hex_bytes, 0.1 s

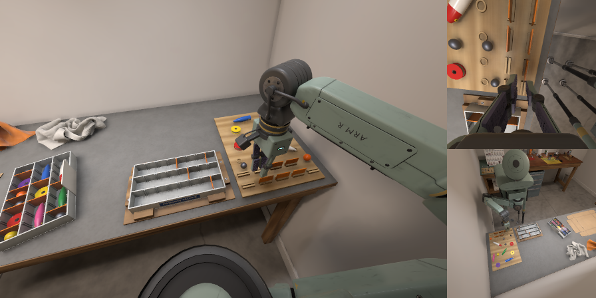R 107 381 293, -1 100 0, 36 0 -93, 16. Base. Head -14 46. Camera 1261, 0 72 69, 100 0 0

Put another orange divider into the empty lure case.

84382282C7FE800868DDD800800800800800
